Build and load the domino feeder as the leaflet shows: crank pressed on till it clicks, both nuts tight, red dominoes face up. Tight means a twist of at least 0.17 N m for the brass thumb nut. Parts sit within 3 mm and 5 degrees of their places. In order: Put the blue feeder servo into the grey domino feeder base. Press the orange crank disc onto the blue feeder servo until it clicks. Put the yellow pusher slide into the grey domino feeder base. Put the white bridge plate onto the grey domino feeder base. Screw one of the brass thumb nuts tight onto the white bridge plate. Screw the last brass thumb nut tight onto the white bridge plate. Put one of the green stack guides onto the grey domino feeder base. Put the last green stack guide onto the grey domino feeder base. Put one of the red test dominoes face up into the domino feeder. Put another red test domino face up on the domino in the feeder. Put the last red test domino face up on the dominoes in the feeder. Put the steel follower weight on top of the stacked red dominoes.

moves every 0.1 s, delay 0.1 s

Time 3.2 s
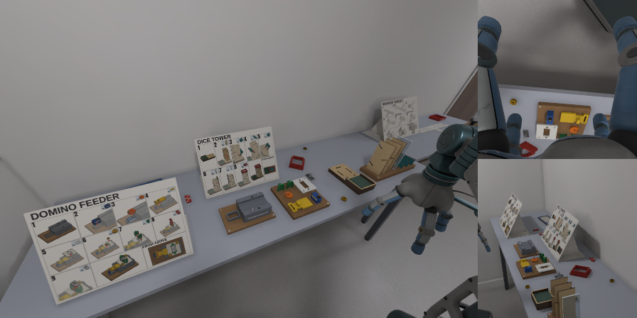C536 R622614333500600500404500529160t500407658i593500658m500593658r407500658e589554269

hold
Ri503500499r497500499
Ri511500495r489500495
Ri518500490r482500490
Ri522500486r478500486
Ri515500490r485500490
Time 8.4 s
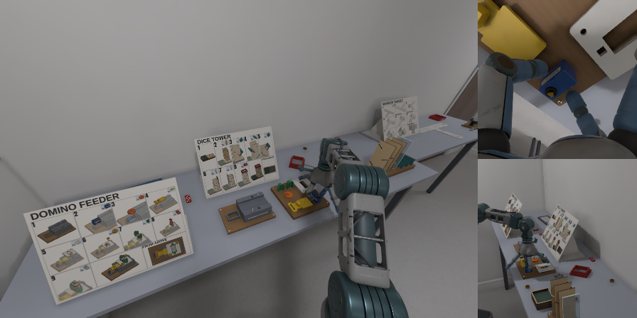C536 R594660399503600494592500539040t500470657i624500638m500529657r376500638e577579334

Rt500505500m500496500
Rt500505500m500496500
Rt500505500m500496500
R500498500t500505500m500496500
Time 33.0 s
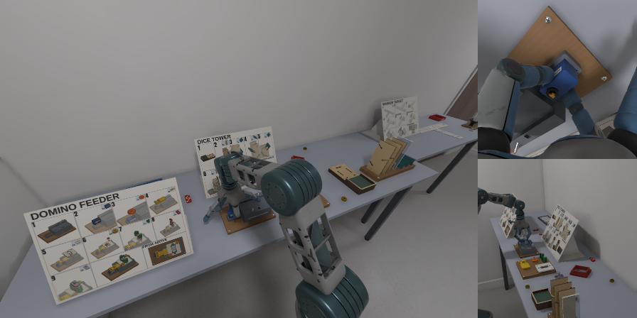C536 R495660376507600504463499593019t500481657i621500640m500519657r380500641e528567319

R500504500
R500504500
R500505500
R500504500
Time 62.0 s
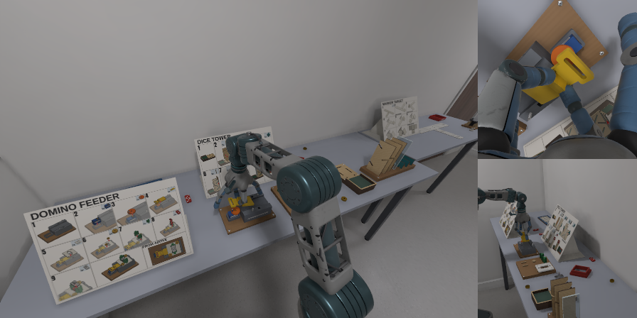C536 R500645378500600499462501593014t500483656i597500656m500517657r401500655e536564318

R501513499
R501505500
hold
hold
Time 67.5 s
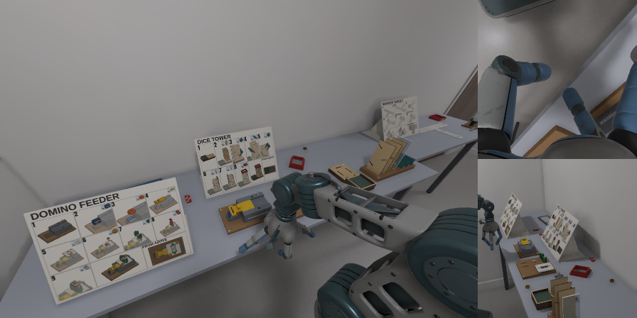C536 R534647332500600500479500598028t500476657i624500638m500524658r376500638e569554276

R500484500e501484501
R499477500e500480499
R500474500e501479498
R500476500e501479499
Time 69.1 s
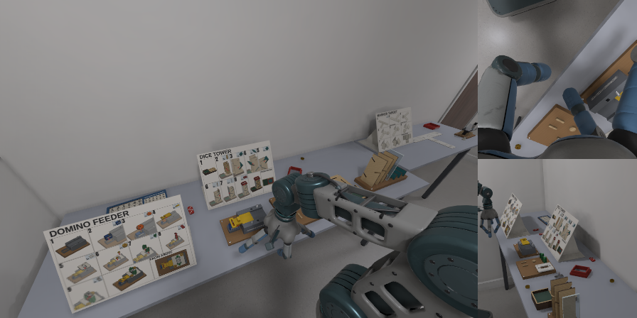C536 R534648332500600500479500598028t500476657i624500638m500524658r376500638e569554276

B518500477
B530499462
R502501502 B540498449
R502500501 B547497440
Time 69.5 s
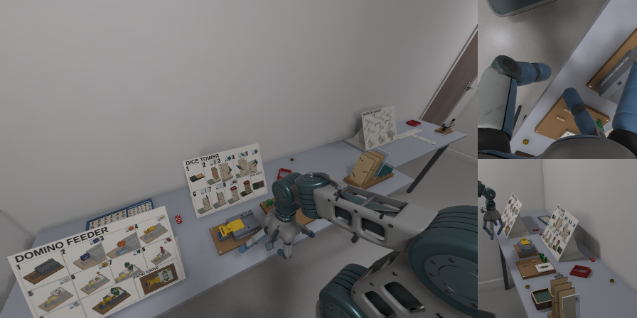C536 R534648332500600500479500598028t500476657i624500638m500524658r376500638e568554275

B553497434
B556496431
B557496430
B554497434
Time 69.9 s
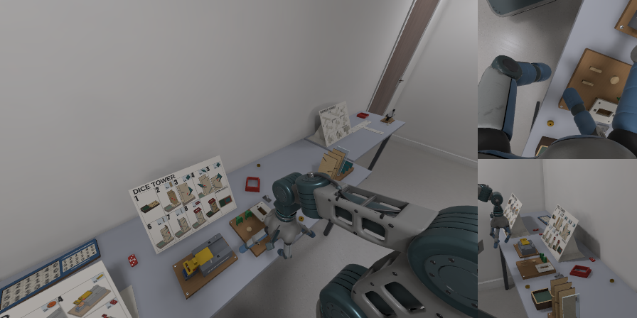C536 R534648332500600499479501598028t500476657i624500638m500524658r376500638e567554274

B549497441
B541498449
B532498462
B521499476
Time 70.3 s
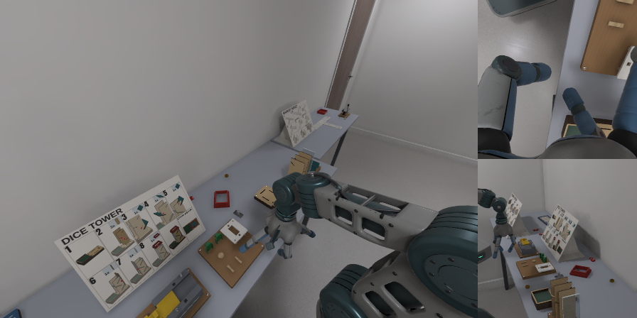C536 R534648332500600499479501598028t500476657i624500638m500524658r376500638e568554274

B510499491
R498499499 B505500505
B509500517
B516500529
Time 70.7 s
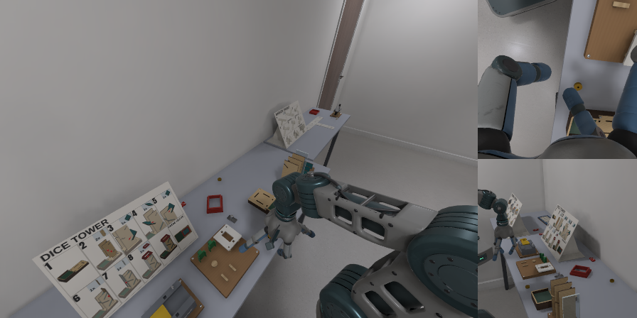C535 R534647332500600500479500598028t500476657i624500638m500524658r376500638e570554276

R500501501 B524500540
B530501552
B535502562
R499500501 B540502569
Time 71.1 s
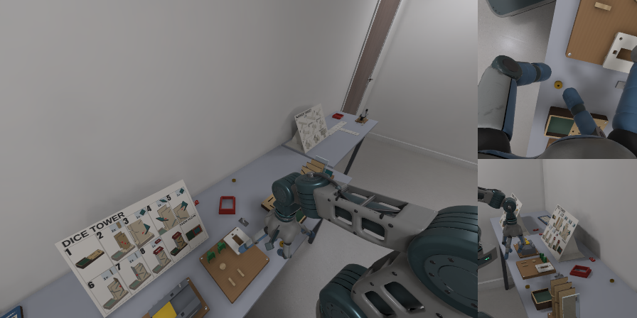C536 R533647332500600500479500598028t500476657i624500638m500524658r376500638e570554274

B543503573
B545503578
B545503578
B545503576
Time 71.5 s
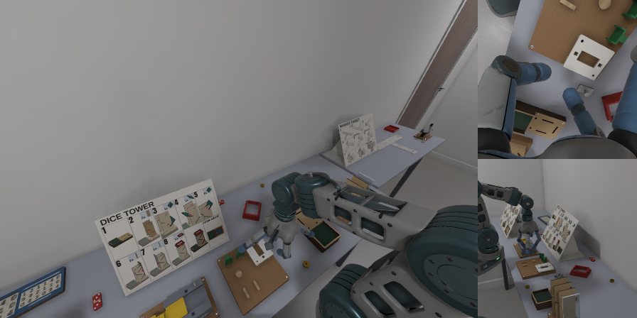C536 R533647332500600500479500598028t500476657i624500638m500524658r376500638e570554273

B543503573
B540503567
B535503559
B530502549
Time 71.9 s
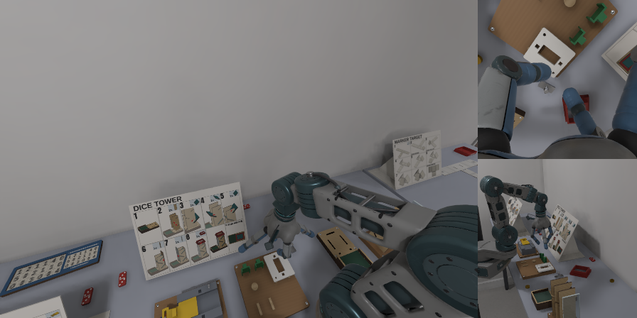C536 R533647332500600499479501598028t500476657i624500638m500524658r376500638e570554274

R500500499 B524502537
B517501526
B509501514
R501499499
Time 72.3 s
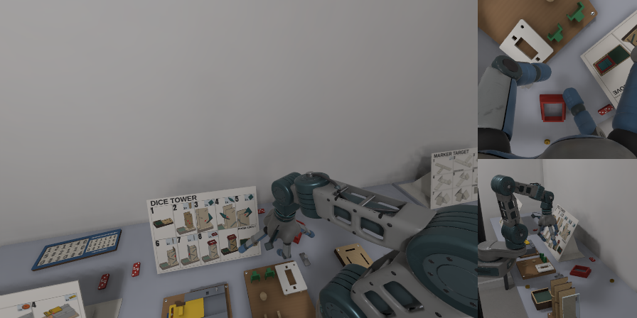C536 R533648332500600499479501598028t500476657i624500638m500524658r376500638e569554275

hold
hold
hold
R503505498t500495500m500505500 B500500500
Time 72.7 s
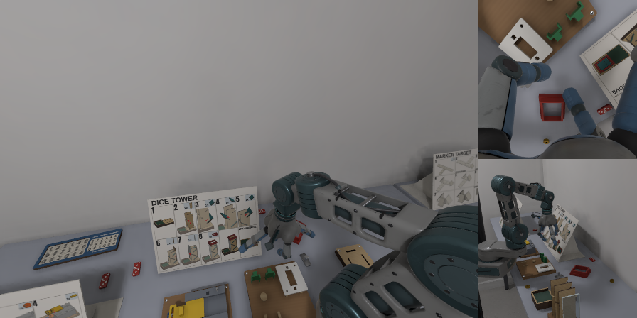C536 R534647332500600499479501598028t500476657i624500638m500524658r376500638e569554276

R507511495500500501500t500483500m500517500
R511518493500500503500t500472500m500528500e508499499
R515524491499501505500t500471501m500535500e512498501
R520530489498501507500t500476500e513498503
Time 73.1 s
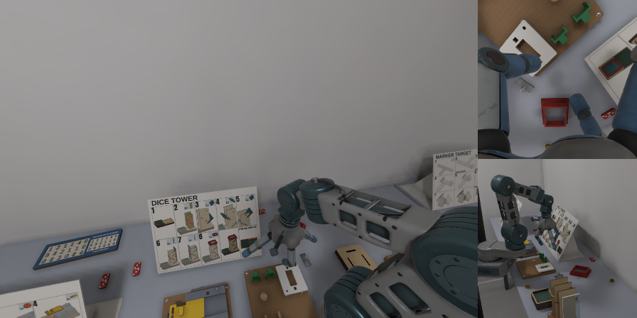C536 R537653330498600499479500598070t500455658i624500638m500543658r376500638e571554276

R521533487498501509500m500515499e513499504
R521534486499501510500e513500506
R521534486499501510500e512502510
R517532489499501507500e509504515
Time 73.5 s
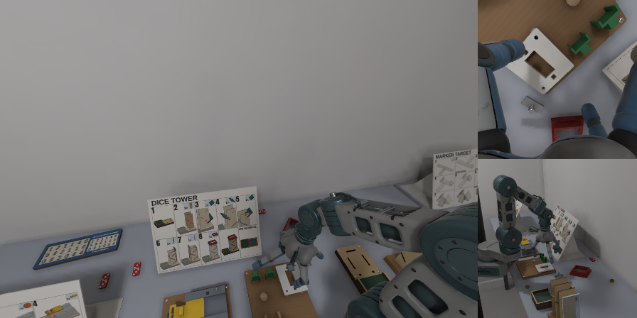C536 R545668324485599497480500598108t500437658i624500638m500563658r376500638e576554278

R512529493499501504500e506507518
R506522497
R503515499
R501508500
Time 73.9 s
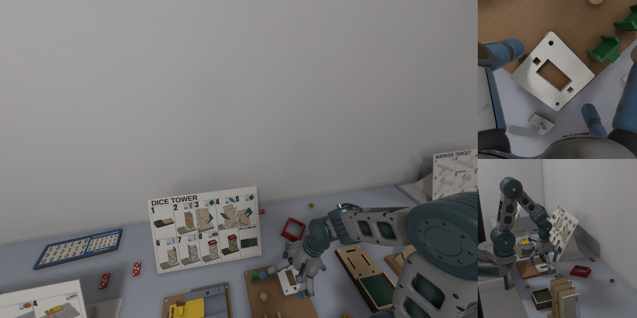C536 R549679322480598496481501598108t500436658i624500638m500564657r376500638e578556286

hold
hold
hold
R499504500
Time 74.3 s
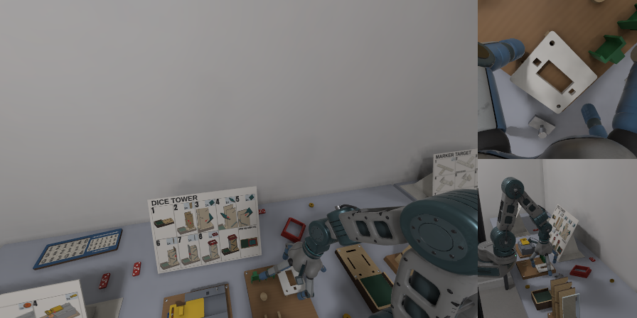C536 R550680322480598496481500598108t500436658i624500638m500564657r376500638e578557287

R499509500
R500511500e500505506
R500510500e500507506
R500508500501500501500e500504505
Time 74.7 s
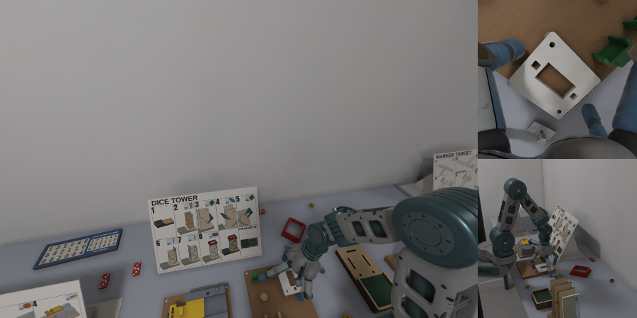C536 R549684321480598496482501598108t500436658i624500638m500564657r376500638e577558290

R500506501e501502502
Re501502500
hold
hold
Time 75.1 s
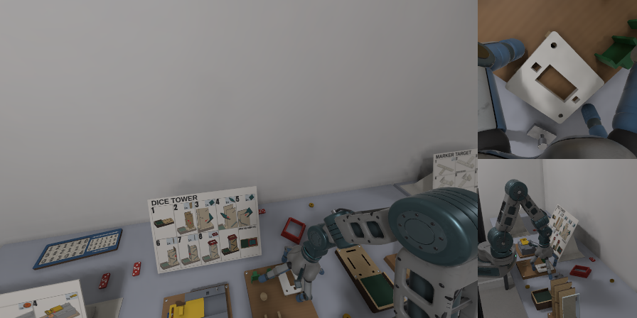C536 R549686322479598496481500598108t500436658i624500638m500564657r376500638e577560292

hold
Rt500505500m500495500
hold
Rt500505500m500495500e502502497
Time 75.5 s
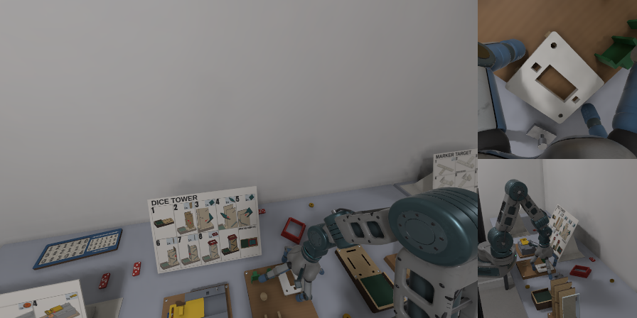C536 R549686322479598496481500598104t500439658i624500638m500562657r376500638e577560291

Rt500505500m500495500
R500500500t500505500m500495500
R499498501t500505500m500495500
R499488501t500501500m500499500
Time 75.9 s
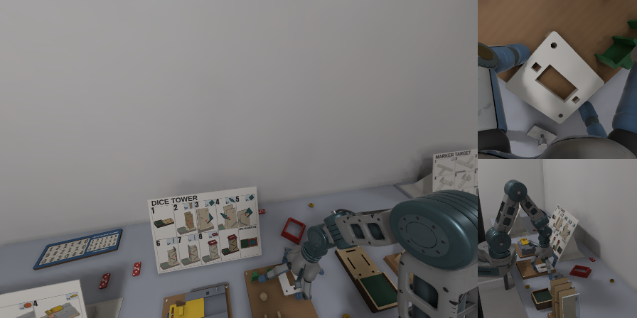C536 R549686322479598496481500598094t500444658i624500638m500557657r376500638e578560291

R498477500t500505499i499500501m500492499r502500501e507494478
R492468501t500509498i496500504m500484498r505500505e507494473
R483464502t500513498i493500506m500479497r507500506
R468472505i493500506r507500505
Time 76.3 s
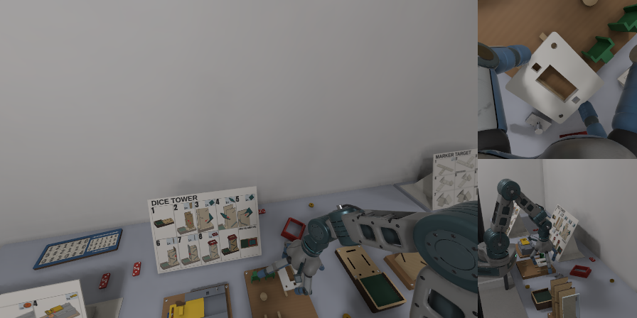C536 R547675322479598497482499598091t500446657i622500640m500556657r379500641e580558283

R455484505t500513498i493500506m500478496r507500505
R444491499i493500505r507500505
R437492492i494500505r507500505
R435492486i495500504r507500505
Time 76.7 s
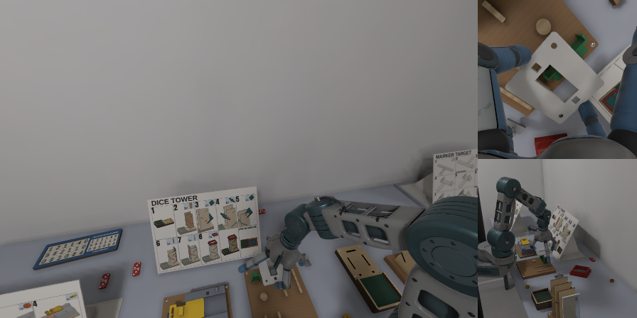C536 R527668322480598496482500598090t500446657i613500647m500555657r388500647e575556282

R436493482i494500504r507500504
R438493478i498500501r507500504
R439493474r508500504
R443493470i498500501r508500504
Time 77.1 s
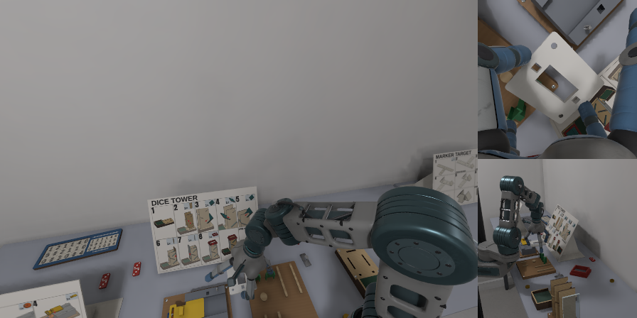C536 R499665314480598496482500598090t500446657i608500651m500555657r396500652e562557286

R448495466i496500503
R460503469
R472512476
R485519487i502500498
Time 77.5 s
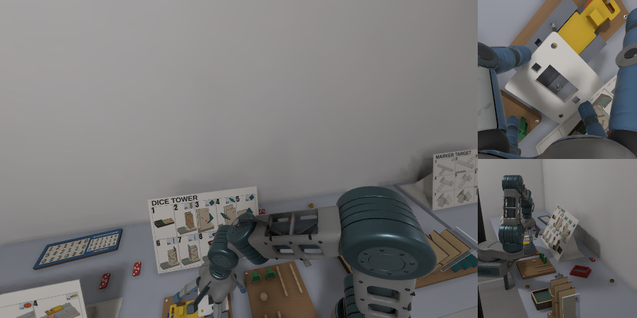C536 R479665301480598496482500598090t500446657i605500653m500555657r402500656e550558288

R494521494i505500497
R499514498
R501504500
hold
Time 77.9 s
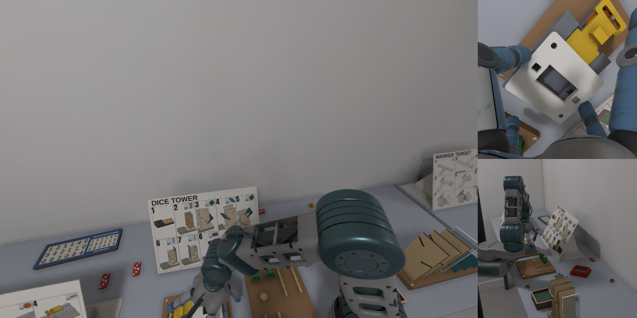C536 R476672298480598496481500598090t500446657i609500651m500555657r403500656e542560288

hold
hold
R500501500
R501502500
R501503500
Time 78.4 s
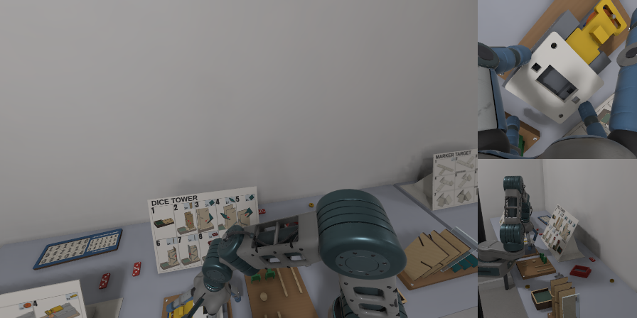C536 R477672298479598496481500598090t500446657i609500650m500555657r403500656e543560288

R500503500
R500503500
R500503500
R500504500
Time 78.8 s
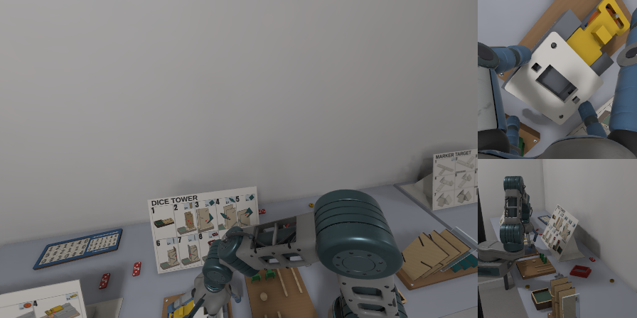C536 R477674298479598496481500598090t500446657i609500650m500555657r403500656e542561289

R500505500
R500505500
R500505500
R500505500
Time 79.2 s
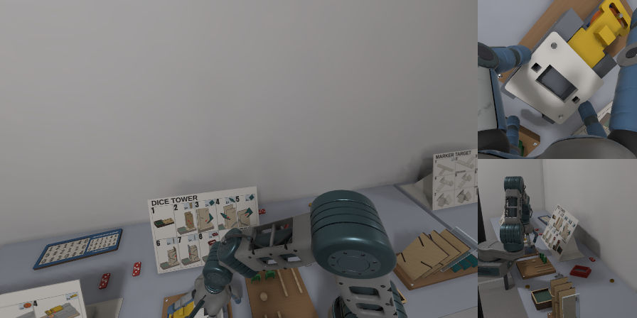C536 R477676298479598496481500598090t500446657i609500650m500555657r403500656e541562289

R501505500
R501503500
hold
hold
Rt500507500m500489499
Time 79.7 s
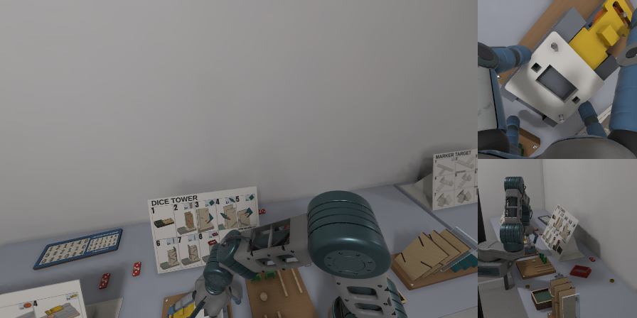C536 R477677298479598496481500598092t500445657i609500650m500556657r403500656e539562289

Rt500501500m500499500
Rt500498500m500502500
Rt500496500m500504500
Rt500492500i504500497m500507500r492500496
Ri507500495r485500492
Rt500496500i510500492m500503500r485500491
Ri509500492r486500490
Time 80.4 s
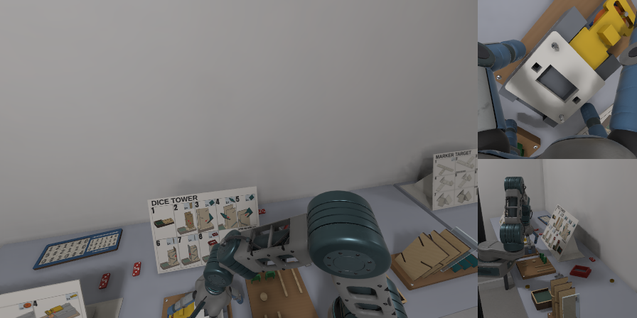C536 R477677298479598496481500598106t500437657i614500647m500563657r393500651e539562289

R500495500i508500493r487500490
R500487500
R502482500i503500497r494500495
R505482500i502500498r496500497
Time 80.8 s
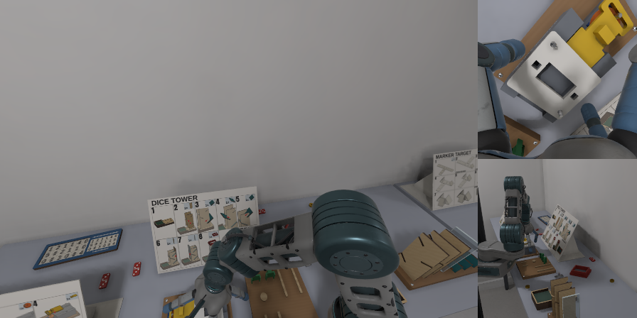C536 R477674298479598496481500598106t500437657i622500640m500563657r379500641e541561289

R512486499
R520489498
R522493499
R517497499
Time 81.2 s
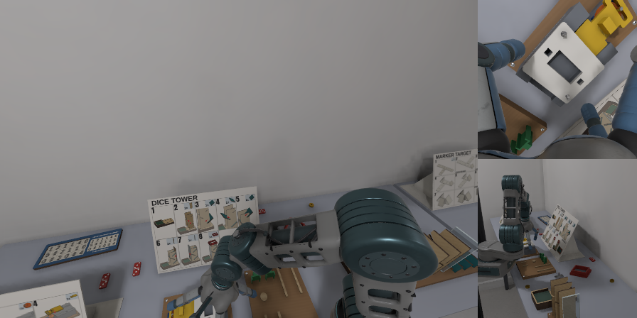C536 R483668298479598496481500598106t500437657i624500638m500563657r376500638e549558287

R509500500
R503501500
hold
hold
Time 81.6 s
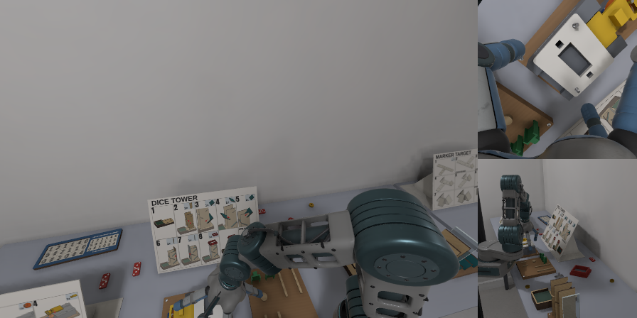C536 R487668298479598496481500598106t500437657i624500638m500563657r376500638e553557285

hold
Rt500499501i499500501m500501501r501500502
Rt500491502i492500507m500509502r508500507
Rt500484503i481500514m500520502r519500514
Rt500478500i474500516m500525500r526500516
Rt500479498i477500513m500521498r523500513
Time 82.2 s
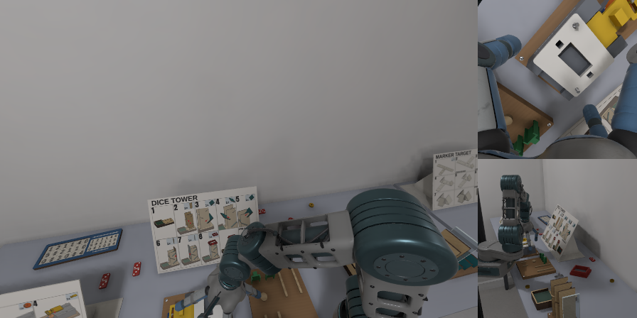C536 R487668298479598496481500598124t500428659i617500645m500572659r383500645e553557286

Rm500513498
hold
hold
Rt500499500
